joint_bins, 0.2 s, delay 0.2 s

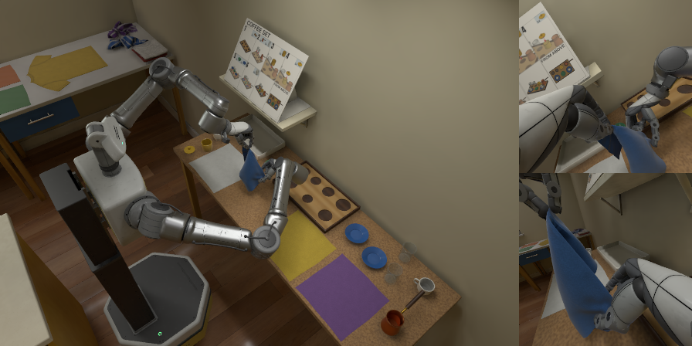R joints 55 55 -42 93 119 -68 4, 616 -144 101, -54 45 -71, 64 77 0, 25, tips 14 20 134, 17 74 136, 7 47 80, -11 43 71. L joints 114 34 -79 97 -110 80 -90, 583 -103 271, 17 -8 -98, -98 4 -17, 0, tips 18 -48 134, 17 -62 135, 7 -49 68, -11 -47 60. Torso joints 651. Base. Camera -70 -1057 1360, 40 54 -74, 79 -61 -1

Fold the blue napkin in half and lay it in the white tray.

128 128 128 128 128 128 128 36 128 130 128 128 125 128 128 128 128 128 128 128 128 128 128 128 128 128 128 0 128 128 128 128 128 128 128 128 128 128 128 128 128 128 128 128
